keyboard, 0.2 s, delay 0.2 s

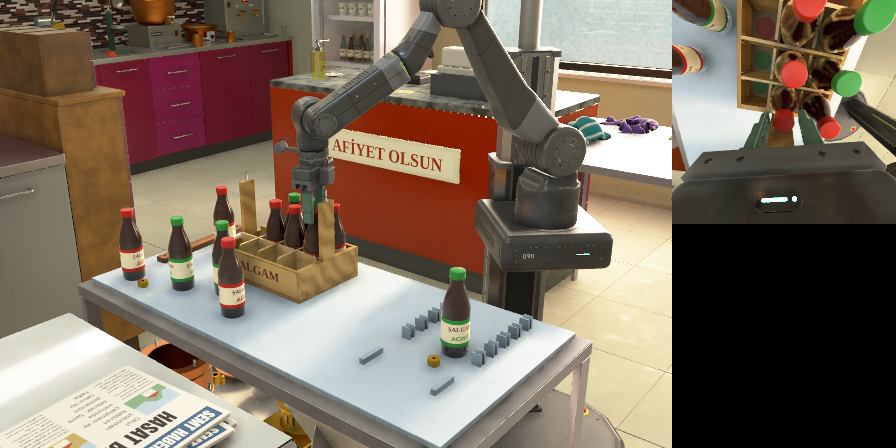R -57 541 1550, 0 100 0, 45 0 89, 40. Base. Camera 724, -1 34 94, 100 2 0

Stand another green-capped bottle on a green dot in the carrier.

> r15 z3
